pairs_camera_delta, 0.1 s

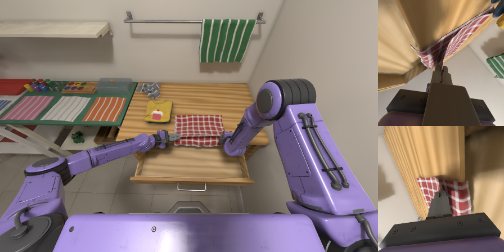R 211 61 806, 0 -18 98, 0 98 18, 2. L -72 63 798, 78 -11 61, 0 -98 -18, 6. Base. Head 0 54. Camera 1546, 0 -58 -81

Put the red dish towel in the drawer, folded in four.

R: position x=+0 y=+35 z=+2 rotation rx=+0.0 ry=+0.1 rz=+0.0 grip=-2 | L: position x=-1 y=+35 z=+1 rotation rx=+0.0 ry=+0.0 rz=-0.1 grip=-6 | base forward=+0 left=+0 turn_left=+0.0 | head pan=+0.1 tilt=-0.1
